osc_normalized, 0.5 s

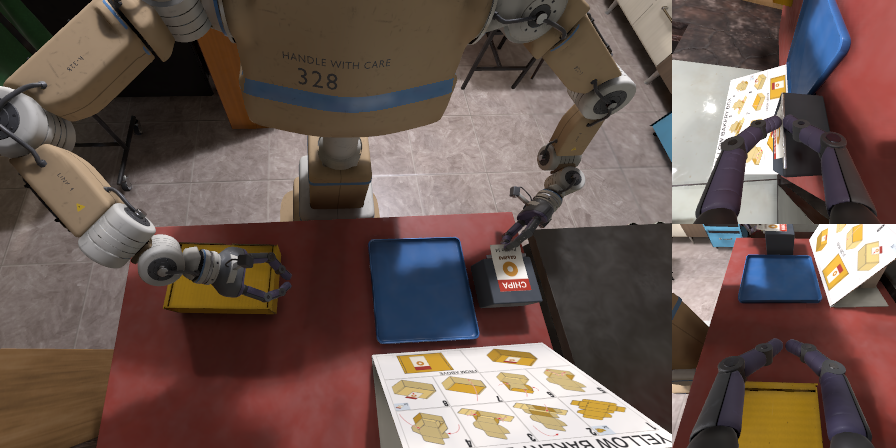R 397 -143 145, 5 79 -62, 100 -6 0, 2, tips 0 -10 146, 0 9 147. L 321 395 78, 66 -74 -16, -23 0 -97, 0, tips 0 6 146, 0 -10 147. Base. Camera 536 -74 800, -37 6 -93, 5 100 5

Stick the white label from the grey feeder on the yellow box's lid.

[0.000, -0.002, 0.000, 0.000, 0.000, 0.000, 0.97, 0.000, 0.000, 0.000, 0.000, 0.000, 0.000, 0.000, 0.000, 0.000, 0.000, 0.000, 0.000, 1.00, 0.000, -0.132, -0.089, 0.000, 0.198, -0.133, 0.000, 0.000, 0.000]
